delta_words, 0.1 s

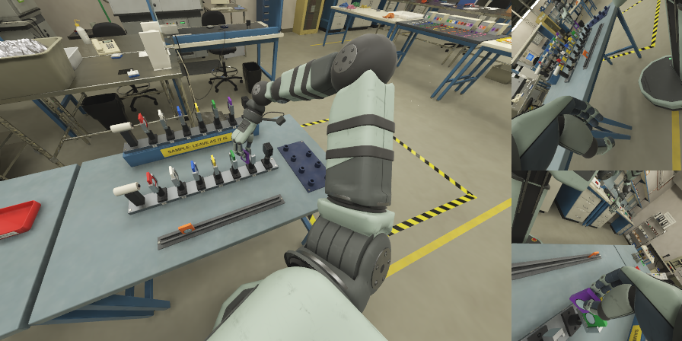R -39 428 434, 0 100 -1, -73 0 -68, 4, tips 12 31 104, 20 47 105, 5 48 105, -8 36 47. L -458 442 -284, -2 99 -12, -20 -12 -97, 30, tips 13 -18 104, 17 -60 105, 3 -60 105, -11 -61 103. Base. Head -41 50. Camera 601, 0 77 64, 100 0 0

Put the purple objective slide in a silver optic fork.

R right 9 up 10 away 24 cw 9 close 4t501508498i499497499m499496498r500500500 L right 0 close 1t499500500i500500500m500500500r500500500 B500500500
